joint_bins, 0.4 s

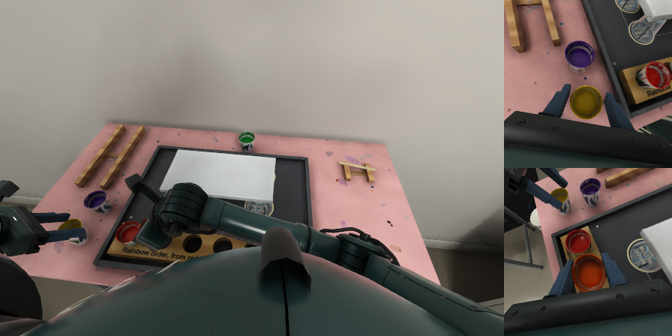R joints 37 -10 -76 91 -148 68 6, 299 266 83, 12 63 -77, 98 -19 0, 47. L joints -47 42 43 111 -97 63 -49, 295 473 58, 52 -29 -80, -48 -88 1, 59. Torso joints 476. Base. Head 6 50. Camera 106 8 554, 64 7 -77, 11 -99 0

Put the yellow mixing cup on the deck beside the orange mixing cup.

128 128 128 128 128 128 128 108 134 127 116 120 125 121 122 124 128 128 128 128 128 128
